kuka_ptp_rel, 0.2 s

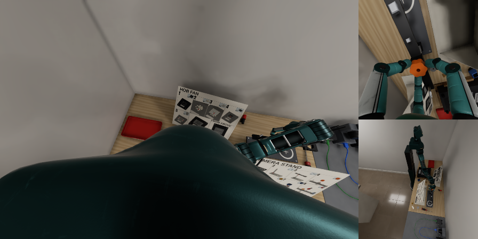R joints 63 38 79 8 -77 169, 347 -491 1065, 1 0 -100, -63 77 -1, 36, tips 0 -26 152, 23 13 152, -23 13 152. Torso joints 819. Base. Camera 88 10 1691, 40 7 -91, 17 -99 0

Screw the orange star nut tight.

PTP_REL {A1 1.18, A2 0.68, A3 -1.34, A4 6.33, A5 -1.28, A6 -9.42}
GRIP(37.9)
SET_thumb({thumb_x 0.0, thumb_y -1.8, thumb_z 0.3})
SET_index({index_x 2.4, index_y 1.5, index_z 0.2})
SET_middle({middle_x -1.2, middle_y 0.6, middle_z 0.1})
